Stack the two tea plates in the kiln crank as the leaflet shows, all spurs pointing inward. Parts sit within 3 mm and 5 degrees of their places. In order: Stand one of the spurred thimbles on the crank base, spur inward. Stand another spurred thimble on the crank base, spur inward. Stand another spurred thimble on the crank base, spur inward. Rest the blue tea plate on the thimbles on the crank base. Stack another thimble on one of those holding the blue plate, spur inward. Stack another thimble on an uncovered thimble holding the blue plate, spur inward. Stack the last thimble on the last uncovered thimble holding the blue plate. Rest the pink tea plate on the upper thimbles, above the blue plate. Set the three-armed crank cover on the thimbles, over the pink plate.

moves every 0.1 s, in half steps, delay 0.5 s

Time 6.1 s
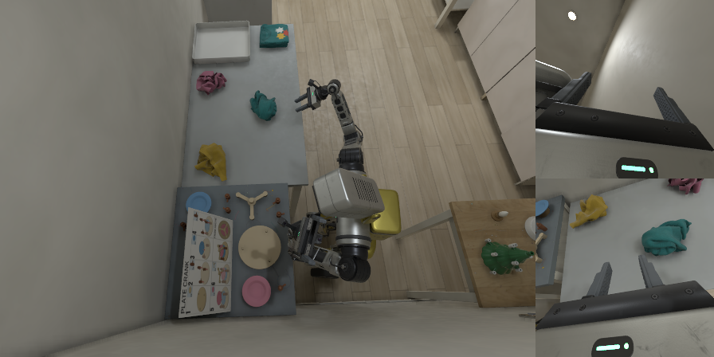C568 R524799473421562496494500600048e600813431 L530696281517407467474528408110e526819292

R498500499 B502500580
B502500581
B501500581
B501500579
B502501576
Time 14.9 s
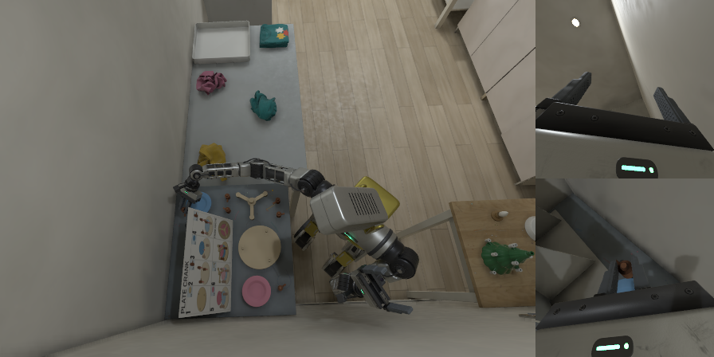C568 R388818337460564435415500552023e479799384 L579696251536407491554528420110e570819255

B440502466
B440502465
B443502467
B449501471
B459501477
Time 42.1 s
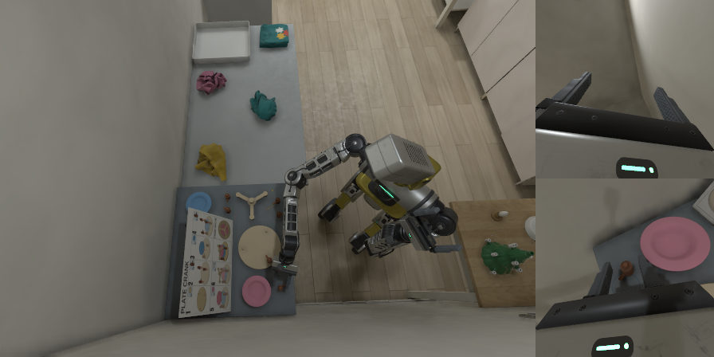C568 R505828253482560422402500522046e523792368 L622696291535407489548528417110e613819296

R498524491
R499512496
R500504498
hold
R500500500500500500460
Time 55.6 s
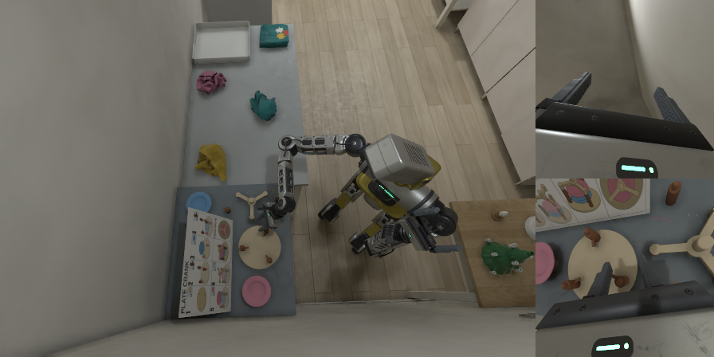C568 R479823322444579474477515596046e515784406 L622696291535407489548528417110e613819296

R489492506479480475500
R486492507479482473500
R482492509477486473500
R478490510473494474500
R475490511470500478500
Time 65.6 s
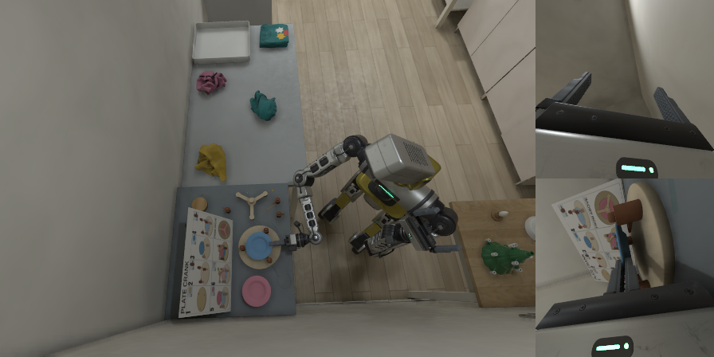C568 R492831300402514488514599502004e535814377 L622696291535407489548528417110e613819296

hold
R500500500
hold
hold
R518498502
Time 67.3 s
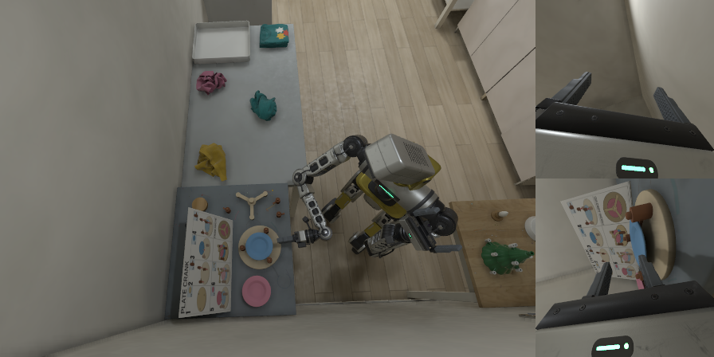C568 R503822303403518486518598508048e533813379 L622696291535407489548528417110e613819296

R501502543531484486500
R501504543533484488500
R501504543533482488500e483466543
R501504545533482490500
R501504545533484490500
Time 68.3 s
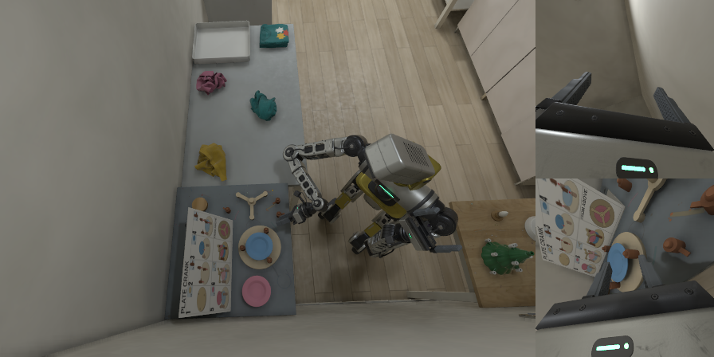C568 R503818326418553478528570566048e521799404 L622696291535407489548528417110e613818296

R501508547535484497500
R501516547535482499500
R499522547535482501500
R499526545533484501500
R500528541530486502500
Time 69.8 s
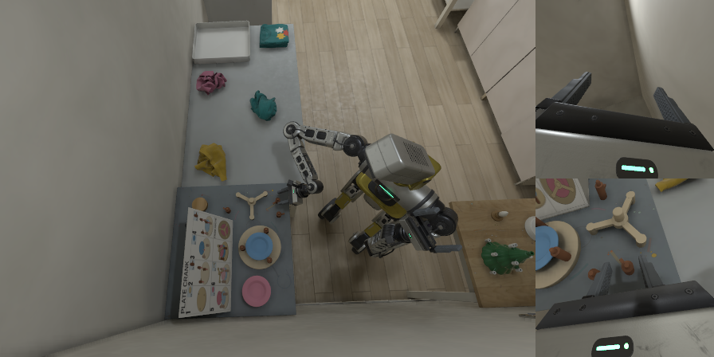C568 R504828356426568497496500600048e522785426 L622696291535407489548528417110e613818296

R494522501
R498508500
R500502500
R500500500500500502460
R500500500500500502460
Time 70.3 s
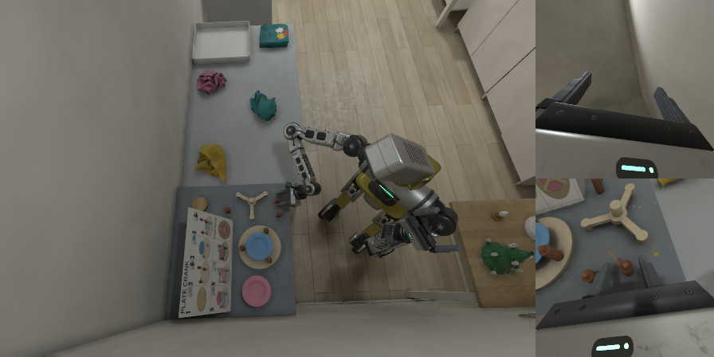C568 R502834356426568498497500600048e522786426 L622696291535407489548528417110e613819296

R500500500500500500470
hold
hold
hold
R500486498
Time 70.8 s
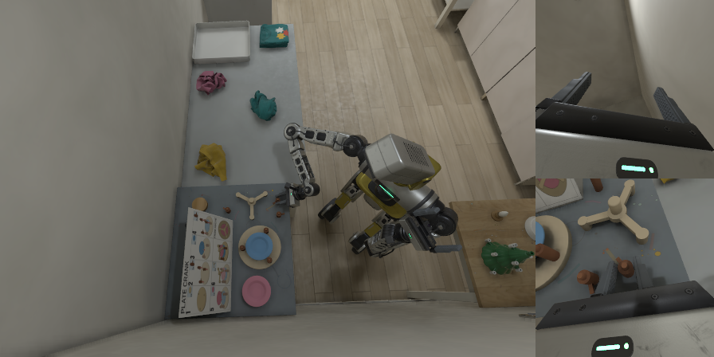C568 R501836356426567497497500600023e523787426 L622696291535407489548528417110e613819296

R501470496500498500500
R497448483500490500500
R494432470500484500500
R493432456500478500500
R491444445500472500500
R490468437500468500500
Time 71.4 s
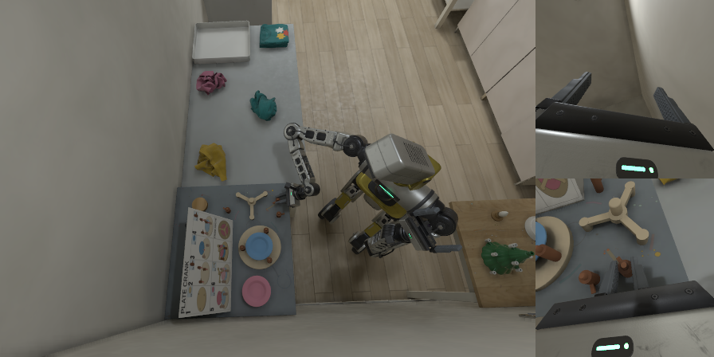C568 R501834356426567497496500600022e523787426 L622696291535407489548528417110e613819296

R489488434498466502500
R489498432498466502500
R491498435500466500500
R492500439500468500500
R493500443500470500500
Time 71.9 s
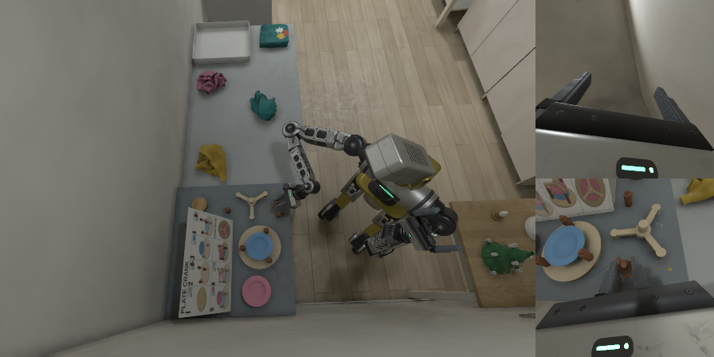C568 R499819345428567483477500597022e520782425 L622696291535407489548528417110e613819296

R494498458500476500500
R497498473498484500500
R498500487
R501500496
hold
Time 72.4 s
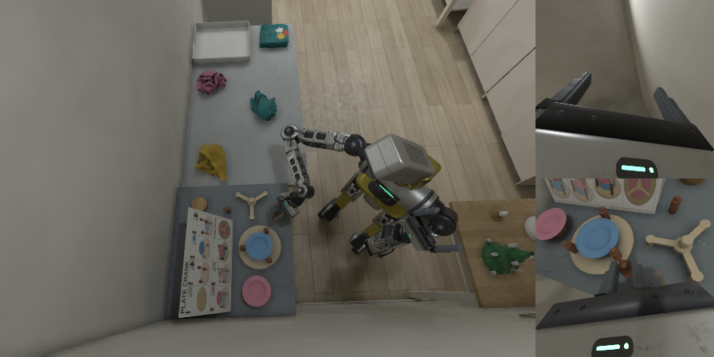C568 R497818328436567462449500586022e519782420 L622696291535407489548528417110e613818296

hold
R487502491502500500500
R473504480
R461504472
R459504469
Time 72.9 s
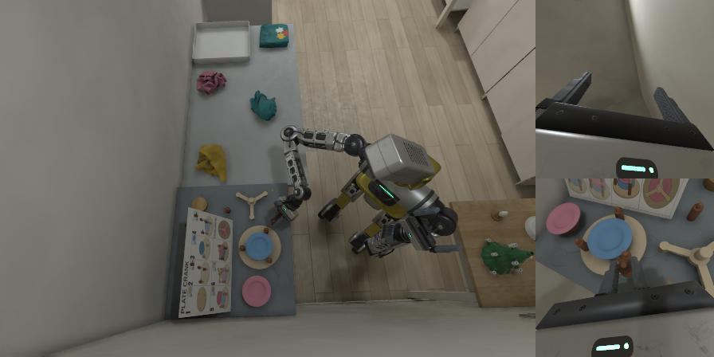C568 R496818323441567455440501580022e518783419 L622696291535407489548528417110e613819296

R470512478e494500480
R486520489
R495522497
R500522500500498500500
R500514500
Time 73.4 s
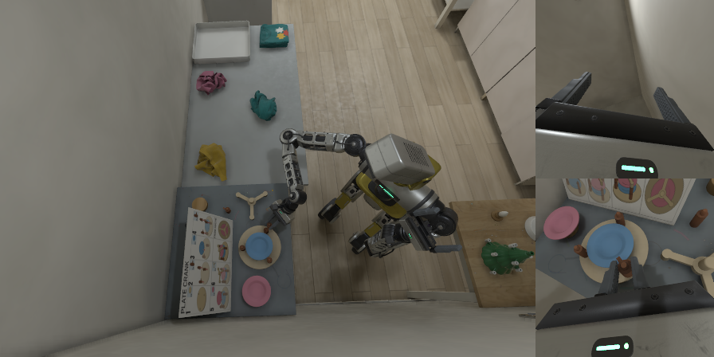C568 R490819318440567456441500580022e517783415 L622696291535407489548528417110e613819296

hold
hold
hold
R500504502502500500524
hold
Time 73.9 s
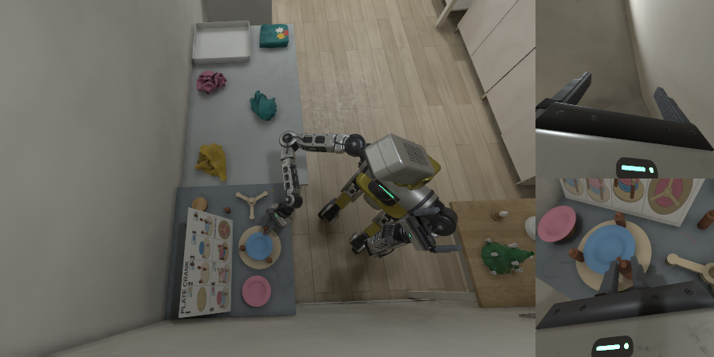C568 R487824316441567455440500580022e517785412 L622696291535407489548528417110e613819296

hold
hold
hold
hold
R500498500500500500460
R500498500500500500460
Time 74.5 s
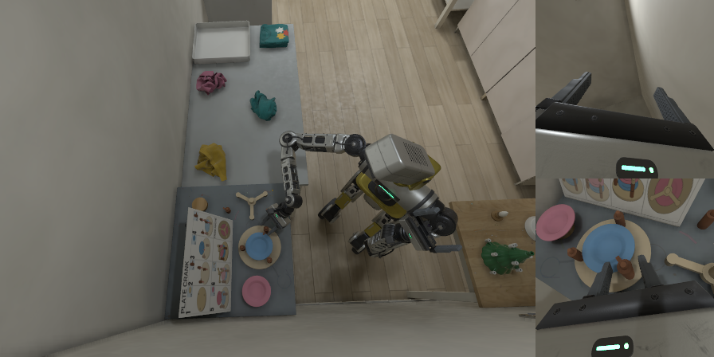C568 R487824316441567456440499580046e517785413 L622696291535407489548528417110e613819296

R500500500500500500472
hold
R500500500
R500498500500496500500
R500498498500492500500
R500500500500492500500
R500502500500494500524
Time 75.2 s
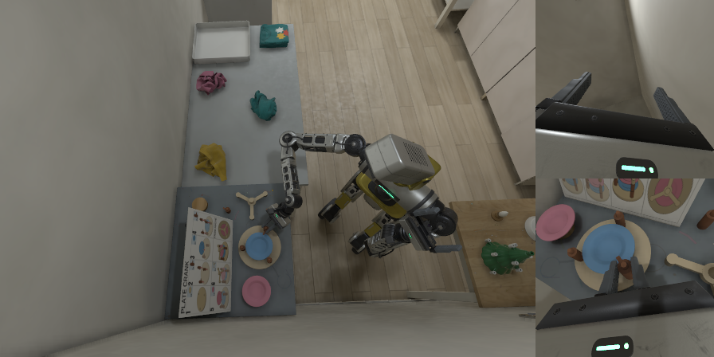C568 R487824316441567456440499580022e517785412 L622696291535407489548528417110e613819296

hold
R500500500
hold
hold
hold
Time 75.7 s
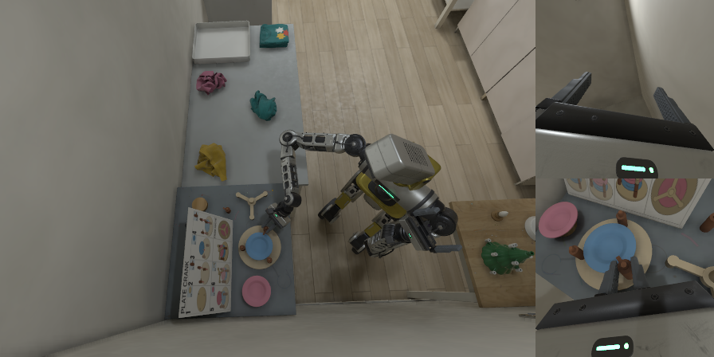C568 R487824316443567453436499577023e517784414 L622696291535407489548528417110e613819296

R502486502
R505472505
R511462508
R514462513
R521482525500504500500
R529506537500508500500
R539528551500510500500
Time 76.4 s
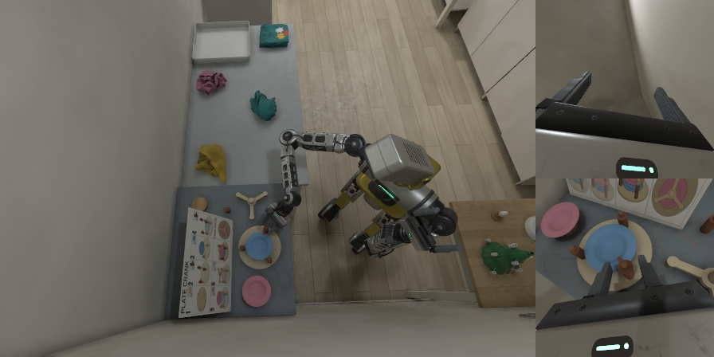C568 R487822316443567453435499576046e517783414 L622696291535407489548528417110e613819296

R546538563500512500500
R548540565500512500500
R543536558500512500500
R532530543500508500500
R521520529500506500500
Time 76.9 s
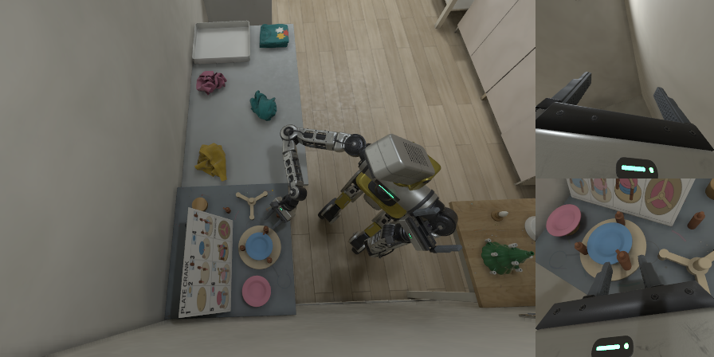C568 R493818323441567455438499579046e517781419 L622696291535407489548528417110e613819296

R511510515
hold
hold
hold
hold
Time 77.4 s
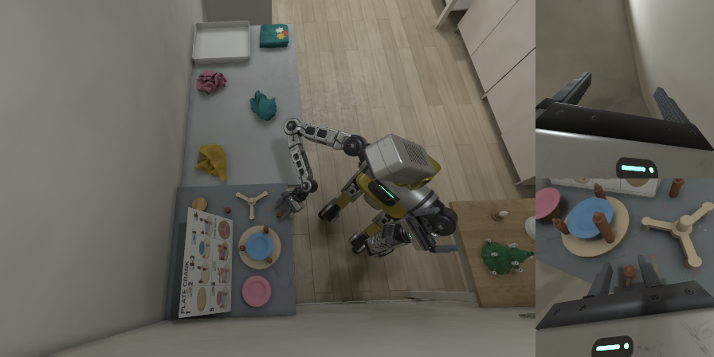C568 R504827337437567460446499584046e522782429 L622696291535407489548528417110e613819296

R495516497
R491534492
R489542492498500500500
R489536492
R493522496
R498508500
hold
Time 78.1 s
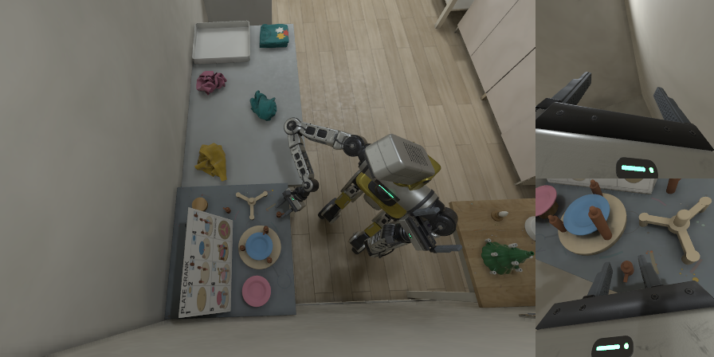C568 R504829338437567461447499585046e523782429 L622696291535407489548528417110e613819296

R500500500500500500460
R500500500500500500460
R500500500500500500462
hold
hold
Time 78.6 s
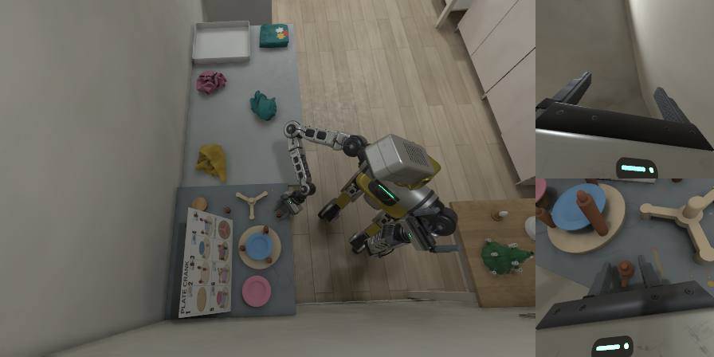C568 R502836337437567460447500585046e523785428 L622696291535407489548528417110e613819296

hold
R500484498
R496466497
R488442489
R480426480
R475414470500502500500
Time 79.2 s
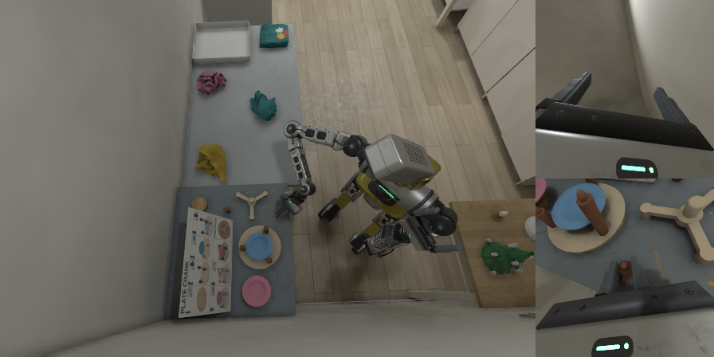C568 R502836337437567460447500585022e523785428 L622696291535407489548528417110e613819296

R470412465
R458424455500502500500
R446442442500504502500
R438464432500506502500e478498428
R433486427
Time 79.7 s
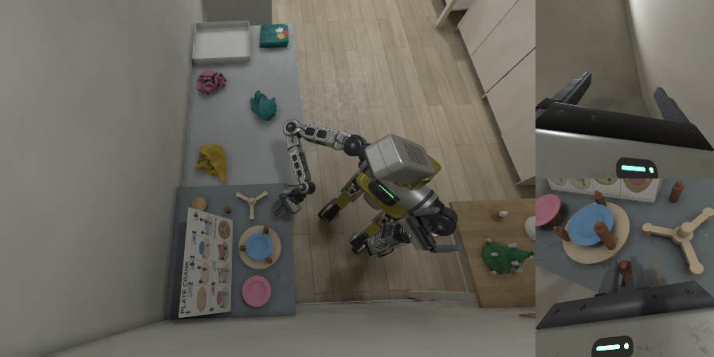C568 R499823334437567460447500585022e521782427 L622696291535407489548528417110e613819296

R431506427498504500500
R435522430498504500500
R442536435500504502500
R450546445500504502500
R465544462
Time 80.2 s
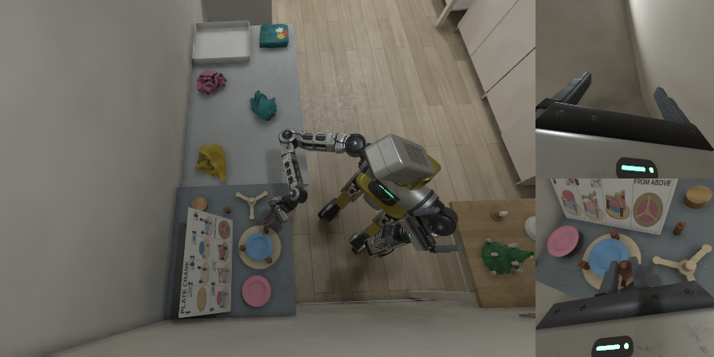C568 R486807319435567463450500587022e515780413 L622696291535407489548528417110e613818296

R478534477
R490518490
hold
hold
hold
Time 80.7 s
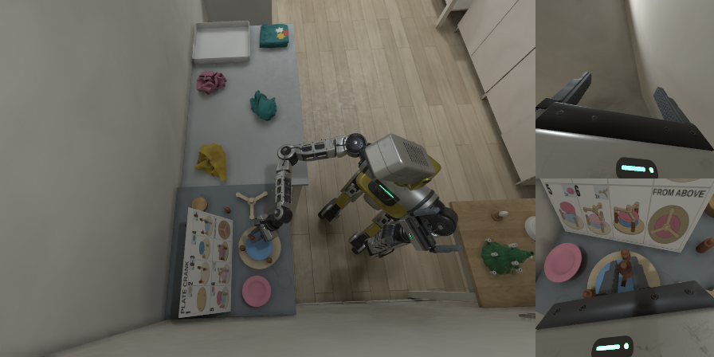C568 R470815302434567465453500589022e514783394 L622696291535407489548528417110e613819296

R487502495
R470502488500502500500
R457502479
R455504479
R468512485
R483520492500500500500
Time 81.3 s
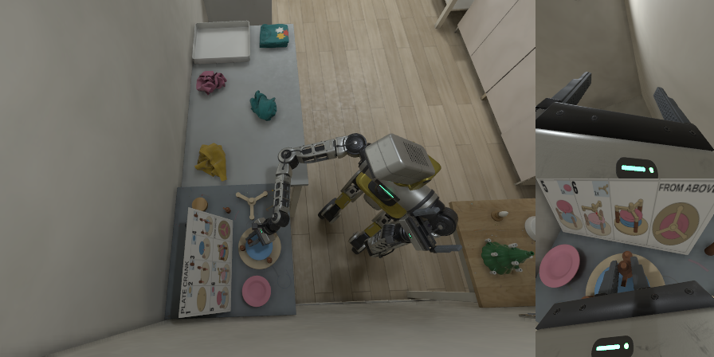C568 R469818300434566465453500588022e515785391 L622696291535407489548528417110e613819296

R494524499
R500522500
R502514500
hold
hold
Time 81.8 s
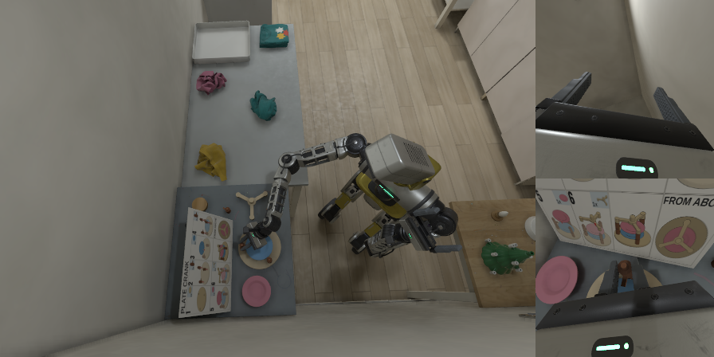C568 R459820295434567466454500589022e515784384 L622696291535407489548528417110e613818296

R500500500500500498524
hold
R500500500500500500500
hold
hold
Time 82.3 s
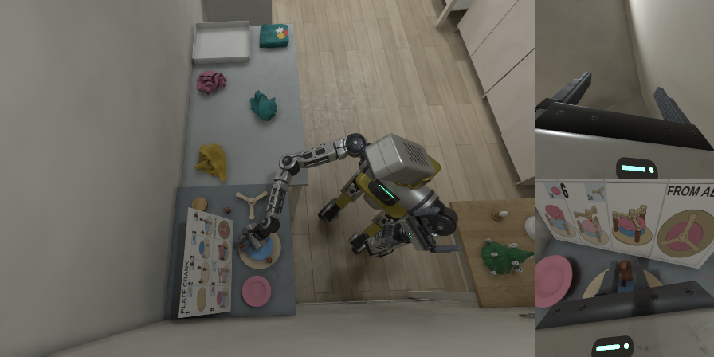C568 R458824295434566466454500589022e516786383 L622696291535407489548528417110e613818296

hold
R504486503
R507468506
R508456510
R502456519500498500500
R490470541500496500500
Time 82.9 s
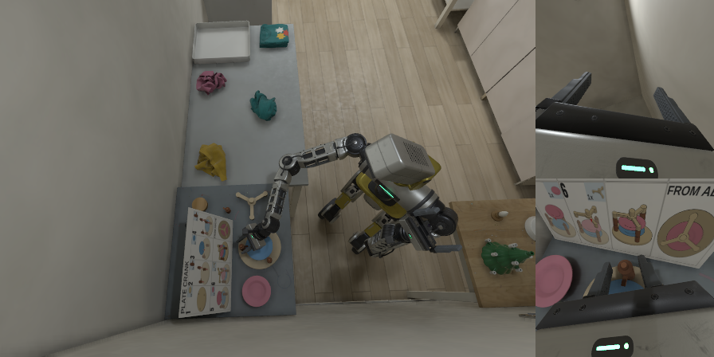C568 R458824295434567466454500589046e516786383 L622696291535407489548528417110e613819296

R477488563500494500497
R465500581500492502500
R461500590500490502495
R460500596500490502500
R460502596498492502500
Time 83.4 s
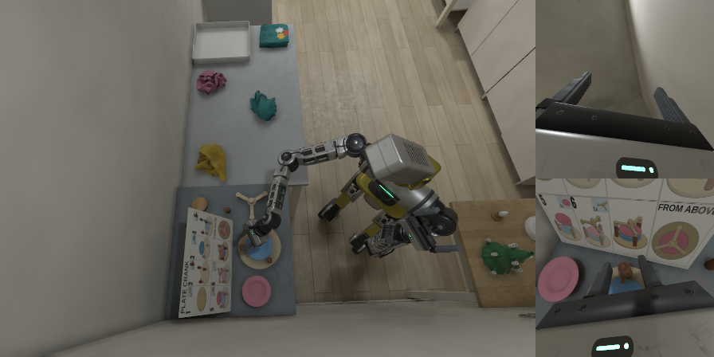C568 R459815298434566465453500588046e515783386 L622696291535407489548528417110e613819296

R461516592500492502500
R462528588500490502497
R468546579500492500500
R475554564500494500500
R481548543500496500500
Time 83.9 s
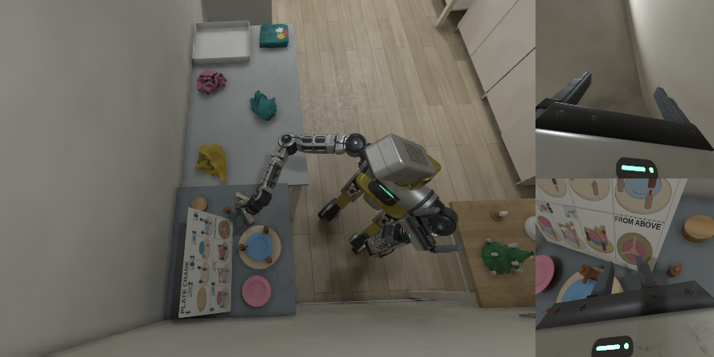C568 R450814322436565459446500584038e515780407 L622696291535407489548528417110e613819296

R489536526
R495520513
R499506506500500500500
hold
hold
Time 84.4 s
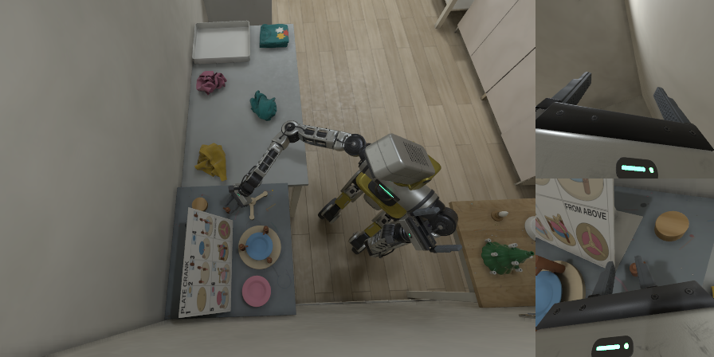C568 R441825342439565455441500580035e519779423 L622696291535407489548528417110e613819296

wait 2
R493514493500498502500
R486530487
R484542487
R488538489
R493524494
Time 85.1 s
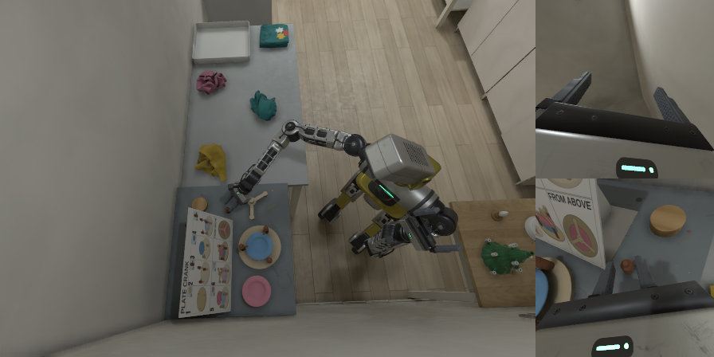C568 R440828345439565454440500580035e519780424 L622696291535407489548528417110e613819296

hold
hold
R502500500500500500465
hold
hold
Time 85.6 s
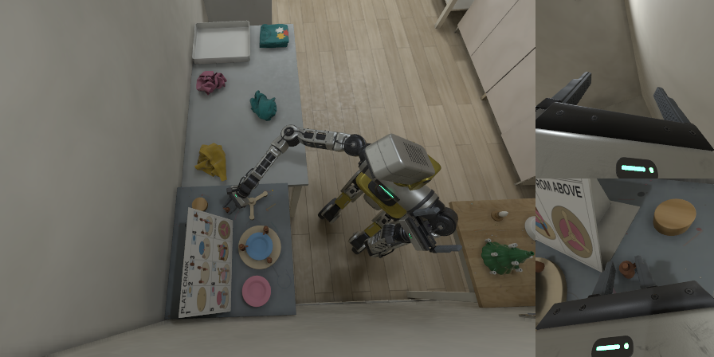C568 R437835342439564453439500580035e518783419 L622696291535407489548528417110e613819296

hold
hold
hold
R500484498
R505466495
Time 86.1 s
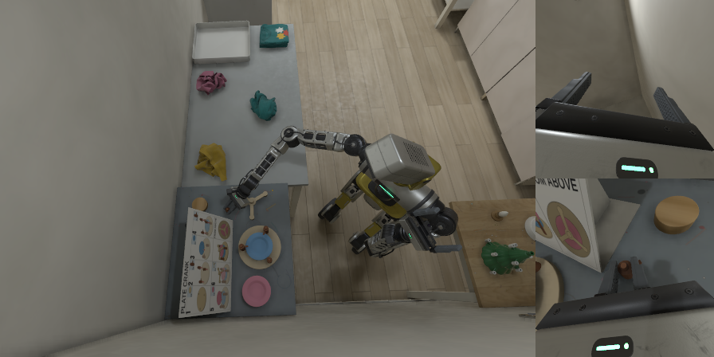C568 R437837342439564454439500580022e518784419 L622696291535407489548528417110e613819296

R522448482500504500500
R539438467500508500500
R552434455500512500500
R559436449500512500500
R567448442500514500500
R574464439500516500500
R576480436500516500500e488508451
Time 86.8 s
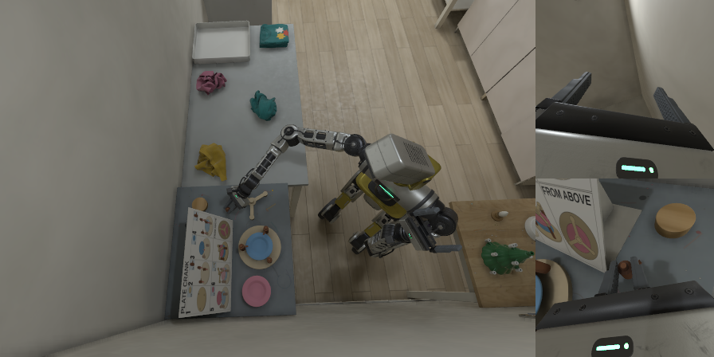C568 R439830340438564454440500580022e518782420 L622696291535407489548528417110e613819296

R577492434500516500500
R579498434500516500500
R579502434500516500500
R579502434500516500500
R581502435500516500500
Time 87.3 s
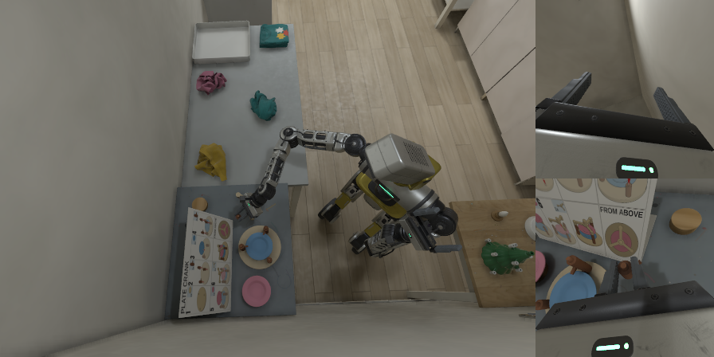C568 R456816326433564462451500587022e517781415 L622696291535407489548528417110e613819296

R581504435500516500500
R578508436500516500500
R574514439500514500500
R568516445500512500500
R552514457500510500500
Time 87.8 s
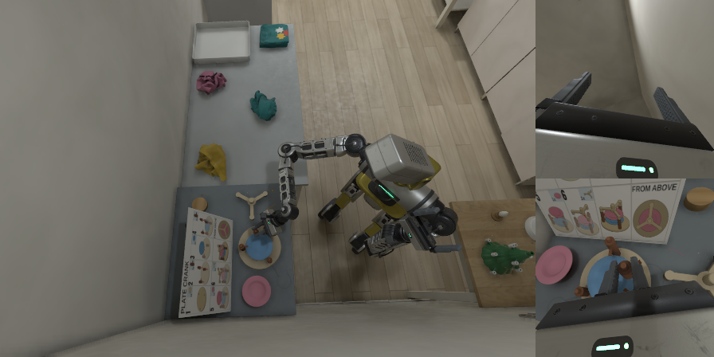C568 R477814309428564473464500593022e515786396 L622696291535407489548528417110e613819296

R535510470500506500500
R517504485
hold
hold
hold
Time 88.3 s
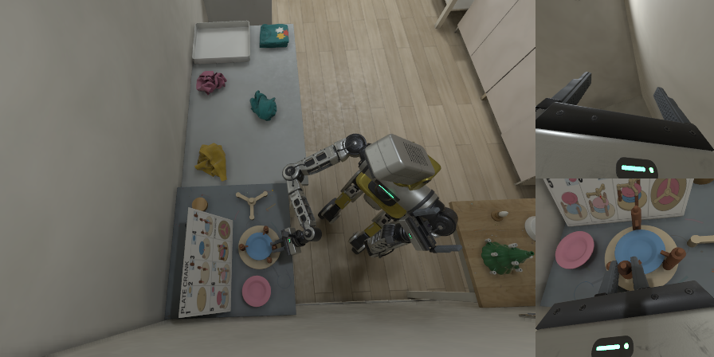C568 R498817292425564483478500597022e521791371 L622696291535407489548528417110e613819296

hold
R483502492500502500500
R467502483
R453502472
R447504469
R460512477500500498500
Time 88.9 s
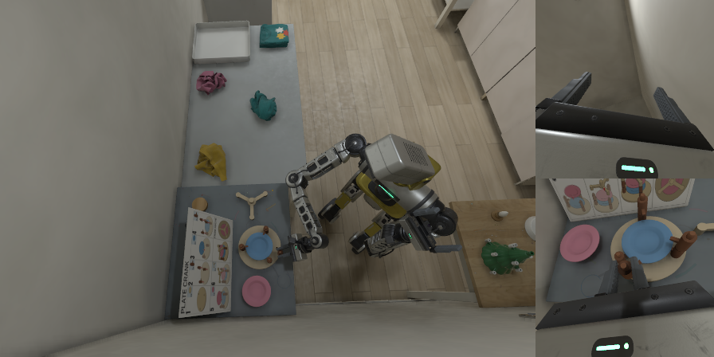C568 R502818288424564485480500598022e524792365 L622696291535407489548528417110e613819296

R476518487
R491522494
R498524500
R500516500
hold
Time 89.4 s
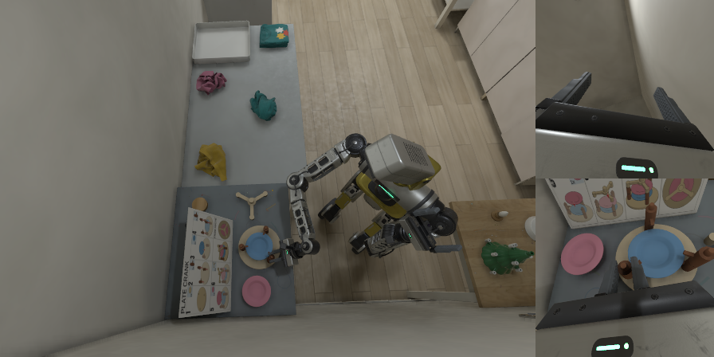C568 R492819283424564486482499598022e525790362 L622696291535407489548528417110e613819296

hold
R500500500500500500524
hold
hold
hold
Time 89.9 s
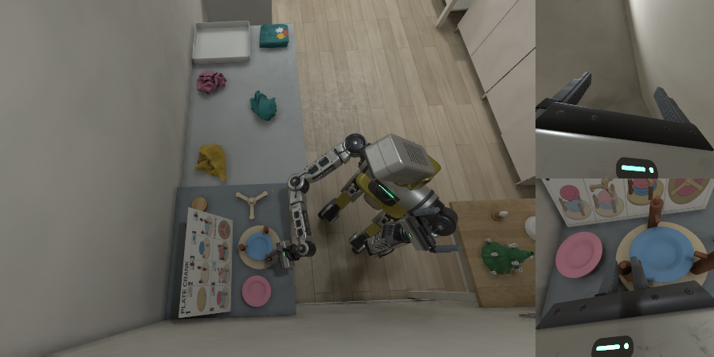C568 R490824281425564486481500598022e526791361 L622696291535407489548528417110e613819296

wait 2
R504484501
R510468502
R512456502498502500500
R513456498494504499500
R510466492486506497500
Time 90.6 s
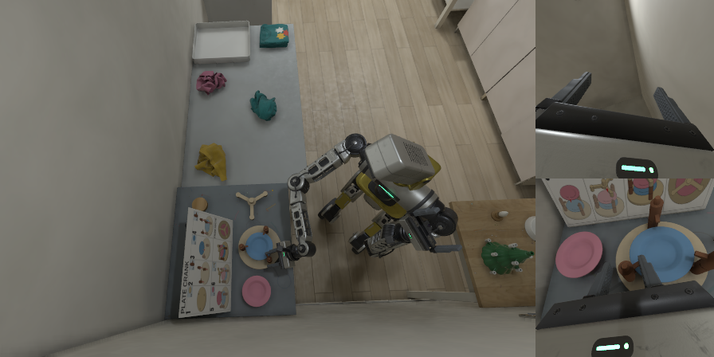C568 R490824281425564486481500598046e526791361 L622696291535407489548528417110e613819296

R507480487479508494500
R504488482473512492500
R504488478469514492500
R507490477467514493500
R507490477465516493500
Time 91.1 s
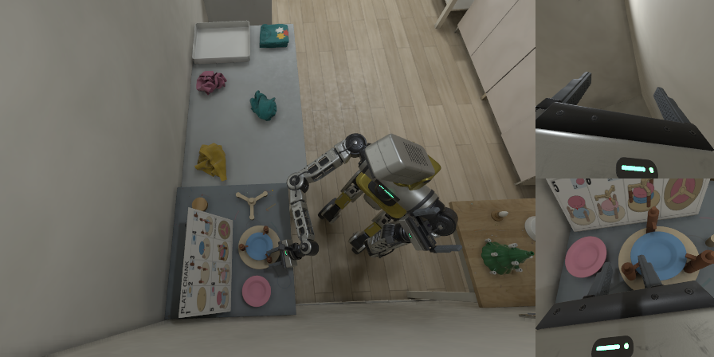C568 R492816282425564486483502598046e525788361 L622696291535407489548528417110e613819296

R507494477464516495500
R505496476466514495500
R504498478466514497500
R504498478466514497503
R504498478465514499500
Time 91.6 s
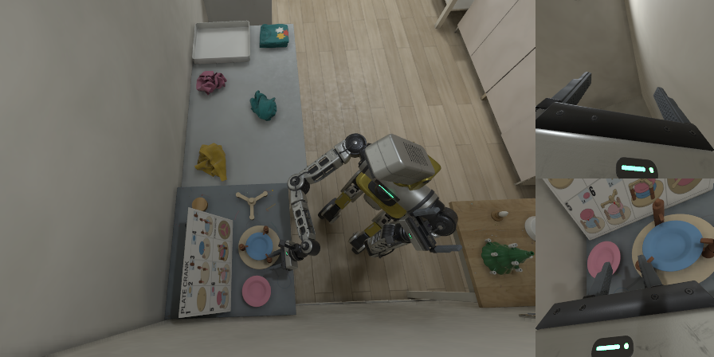C568 R494812277427564477494527596046e526790360 L622696291535407489548528417110e613819296

R504496478465516499500
R504498478465516501500
R504496478465514503500
R504496480465514503500
R504496480465514503500
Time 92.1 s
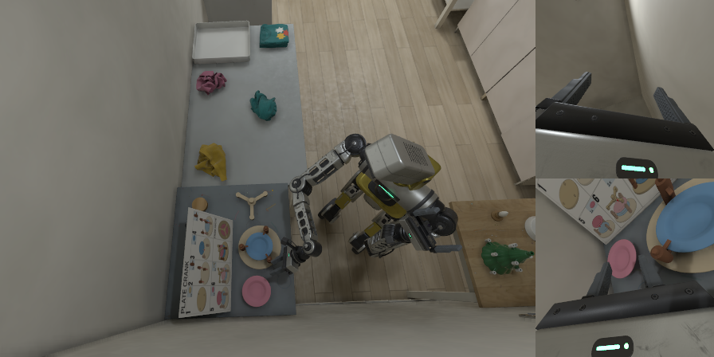C568 R495811271426559467509557582049e529794359 L622696291535407489548528417110e613819296

R504504478467514503500
R502512480466514505500
R504528480466514507500
R504544482466514507500
R504554482468514508500
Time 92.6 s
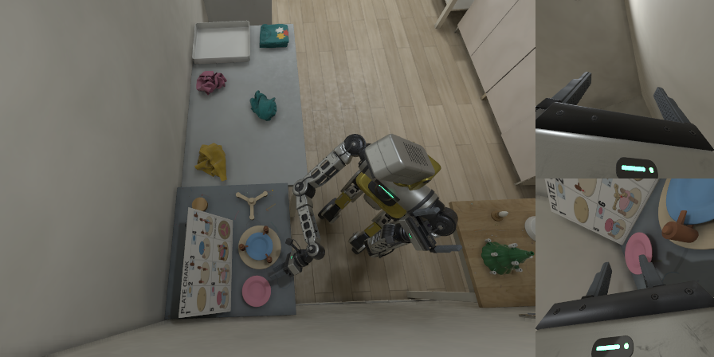C568 R496809265420546461518580557049e533799357 L622696291535407489548528417110e613819296

R504556482470514508500
R505546487476510505500
R504532493485506503500
R500516498491504502500
hold
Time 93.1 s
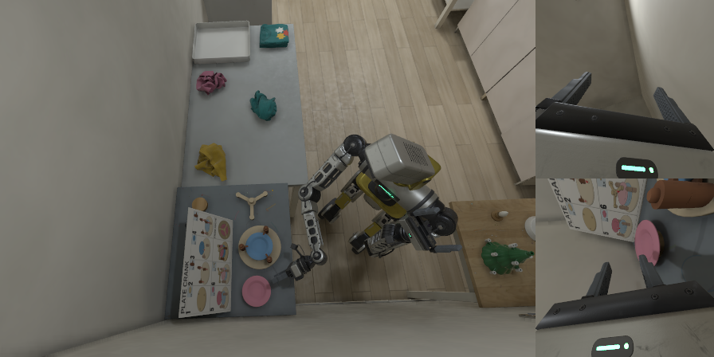C568 R497815260413529460520595526049e540805353 L622696291535407489548528417110e613819296

hold
hold
R493514496
R485528493502498500500
R474528489
